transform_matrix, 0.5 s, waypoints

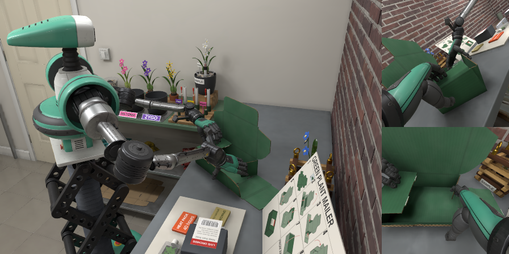R 479 -331 900, 2 50 -87, 97 -23 -11, 96, tips -15 0 118, 23 130 106, 1 131 107, -13 131 104, -31 126 83. L 527 -151 925, 4 -60 -80, -6 80 -60, 61, tips 15 -10 124, 21 -85 125, 4 -86 126, -13 -85 122, -28 -86 109. Base. Camera -122 -1234 1650, 40 80 -45, 88 -47 -4
right matrix: 0.251 0.968 0.020 0.479 0.837 -0.227 0.498 -0.331 0.486 -0.109 -0.867 0.900; gripper: 0.096; thumb: -0.015 0.000 0.118; index: 0.023 0.130 0.106; middle: 0.001 0.131 0.107; ring: -0.013 0.131 0.104; little: -0.031 0.126 0.083
left matrix: -0.998 -0.056 0.042 0.527 -0.070 0.798 -0.598 -0.151 0.000 -0.600 -0.800 0.925; gripper: 0.061; thumb: 0.015 -0.010 0.124; index: 0.021 -0.085 0.125; middle: 0.004 -0.086 0.126; ring: -0.013 -0.085 0.122; little: -0.028 -0.086 0.109
base: 0.000 0.000 0.000

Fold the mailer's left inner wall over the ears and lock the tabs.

right matrix: 0.458 0.876 0.153 0.491 0.731 -0.469 0.495 -0.308 0.505 -0.115 -0.855 0.898; index: 0.010 0.132 0.103; middle: 0.015 0.122 0.112; ring: -0.013 0.130 0.105; little: -0.031 0.125 0.082
left matrix: -0.998 -0.057 0.040 0.523 -0.069 0.802 -0.593 -0.162 0.002 -0.595 -0.804 0.923; gripper: 0.059; thumb: 0.015 -0.009 0.124; index: 0.021 -0.083 0.126; middle: 0.005 -0.083 0.126
base: 0.000 0.000 0.001
